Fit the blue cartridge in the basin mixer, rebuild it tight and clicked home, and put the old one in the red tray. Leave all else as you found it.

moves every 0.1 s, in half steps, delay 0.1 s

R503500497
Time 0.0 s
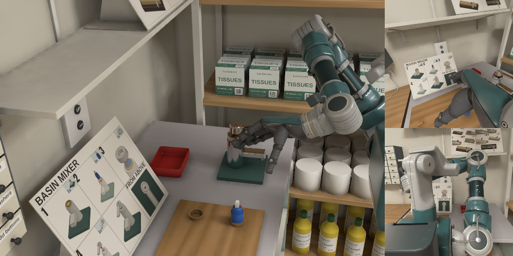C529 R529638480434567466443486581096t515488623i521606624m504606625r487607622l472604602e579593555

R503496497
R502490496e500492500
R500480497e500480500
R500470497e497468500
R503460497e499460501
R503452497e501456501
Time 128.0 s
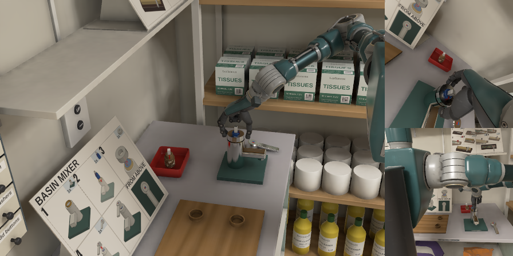C529 R528678576501600501404501529061t515509625i524585626m506584625r490540564l479539558e620606603

R499498499499424501500
R500498500499430501500
R501498499499432501500
R501500499500432500500
R500498497500430500500
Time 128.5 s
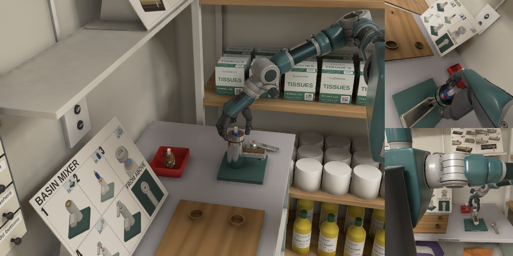C529 R528678576501600501406501467061t515509625i524585626m506584625r490540566l478539559e625604603

R500498497499424499500
R501498496499412499500e452512501
R500498494500402500500
R500498494500392500500
R501500496499382499500
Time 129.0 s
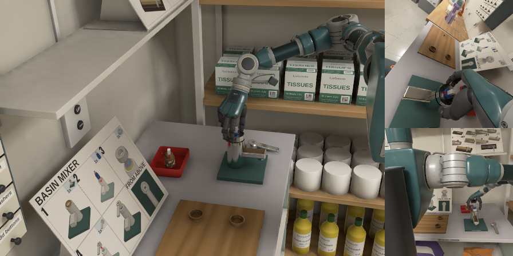C529 R527677576500600501452501412061t515509625i524584626m506584625r490540566l478539559e615606603

R501500496499378499500e394522480
R500500497500376497500
R503500497501376499500e398504470
R503500497501378499500
R503498500501396499500
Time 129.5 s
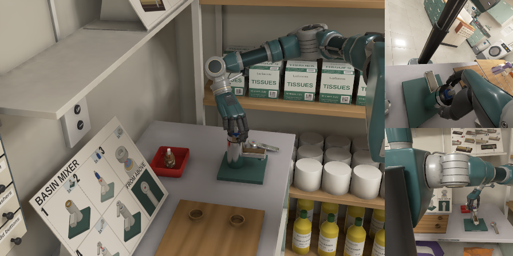C529 R527678576499600499552500415061t515509625i524584626m506584625r490540566l478539559e591611599

R501498499503420497500
R503498500504452499500
hold
hold
hold
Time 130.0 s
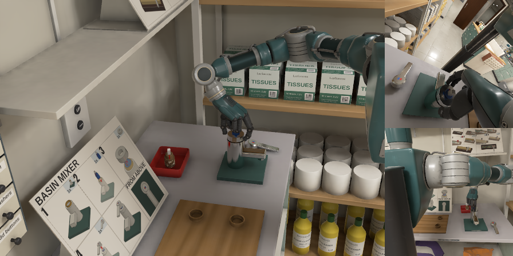C529 R527677577500600500586500449061t515509625i524584626m506584625r490540566l478539559e580611594

hold
R500500497500502500500t500505500i500495500m500495500
hold
R503498497500502500500i500495500m500495500
R503498497500504500500t500504500i500495500m500501500
Rt500504500i499500500m500501500
